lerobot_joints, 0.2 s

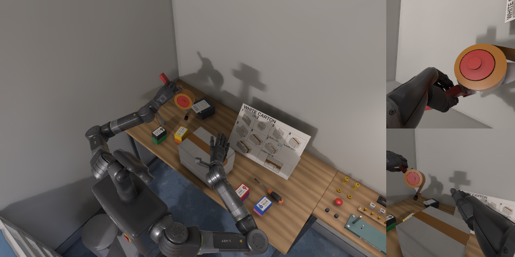R joints 64 43 -63 126 35 -53 80, 460 -2 1091, 20 63 -75, 91 17 39, 29, tips 56 104 74, 27 144 97, 4 153 102, -18 145 98, -40 124 84. L joints 32 62 -23 116 -14 -40 28, 575 390 1202, 83 52 -20, -50 55 -67, 17, tips 16 -27 125, 21 -58 125, 4 -60 124, -12 -61 121, -27 -61 109. Torso joints 329. Base. Camera -134 -522 2273, 42 45 -78, 70 -71 -3
{"right_j1.pos": 64.1, "right_j2.pos": 42.6, "right_j3.pos": -63.1, "right_j4.pos": 125.9, "right_j5.pos": 34.7, "right_j6.pos": -52.8, "right_j7.pos": 79.9, "right_grip.pos": 31, "right_thumb_x.pos": 55.7, "right_thumb_y.pos": 104.0, "right_thumb_z.pos": 74.2, "right_index_x.pos": 26.9, "right_index_y.pos": 143.6, "right_index_z.pos": 96.9, "right_middle_x.pos": 4.1, "right_middle_y.pos": 153.3, "right_middle_z.pos": 101.7, "right_ring_x.pos": -17.5, "right_ring_y.pos": 145.0, "right_ring_z.pos": 97.6, "right_little_x.pos": -40.5, "right_little_y.pos": 124.3, "right_little_z.pos": 83.7, "left_j1.pos": 32.4, "left_j2.pos": 62.5, "left_j3.pos": -22.6, "left_j4.pos": 116.5, "left_j5.pos": -14.3, "left_j6.pos": -39.5, "left_j7.pos": 27.5, "left_grip.pos": 18, "left_thumb_x.pos": 15.9, "left_thumb_y.pos": -27.2, "left_thumb_z.pos": 124.9, "left_index_x.pos": 21.1, "left_index_y.pos": -58.5, "left_index_z.pos": 124.8, "left_middle_x.pos": 4.0, "left_middle_y.pos": -60.2, "left_middle_z.pos": 124.3, "left_ring_x.pos": -12.2, "left_ring_y.pos": -61.2, "left_ring_z.pos": 121.1, "left_little_x.pos": -26.6, "left_little_y.pos": -61.1, "left_little_z.pos": 109.3, "t1.pos": 329.4, "forward.pos": 0.0, "left.pos": 0.0, "turn_left.pos": 0.0}

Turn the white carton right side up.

{"right_j1.pos": 52.8, "right_j2.pos": 49.9, "right_j3.pos": -58.1, "right_j4.pos": 121.0, "right_j5.pos": 35.1, "right_j6.pos": -28.8, "right_j7.pos": 80.6, "right_grip.pos": 31, "right_thumb_x.pos": 55.8, "right_thumb_y.pos": 104.3, "right_thumb_z.pos": 74.4, "right_index_x.pos": 26.8, "right_index_y.pos": 142.9, "right_index_z.pos": 97.5, "right_middle_x.pos": 3.9, "right_middle_y.pos": 153.5, "right_middle_z.pos": 102.4, "right_ring_x.pos": -17.4, "right_ring_y.pos": 144.6, "right_ring_z.pos": 98.0, "right_little_x.pos": -40.5, "right_little_y.pos": 124.2, "right_little_z.pos": 84.0, "left_j1.pos": 35.5, "left_j2.pos": 66.5, "left_j3.pos": -23.8, "left_j4.pos": 112.8, "left_j5.pos": 2.5, "left_j6.pos": -50.6, "left_j7.pos": 25.2, "left_grip.pos": 2, "left_thumb_x.pos": 12.7, "left_thumb_y.pos": -59.5, "left_thumb_z.pos": 111.9, "left_index_x.pos": 20.5, "left_index_y.pos": -49.7, "left_index_z.pos": 121.8, "left_middle_x.pos": 4.3, "left_middle_y.pos": -52.8, "left_middle_z.pos": 121.6, "left_ring_x.pos": -12.1, "left_ring_y.pos": -54.6, "left_ring_z.pos": 119.2, "left_little_x.pos": -25.9, "left_little_y.pos": -58.0, "left_little_z.pos": 108.6, "t1.pos": 329.4, "forward.pos": -0.1, "left.pos": 0.0, "turn_left.pos": 0.0}
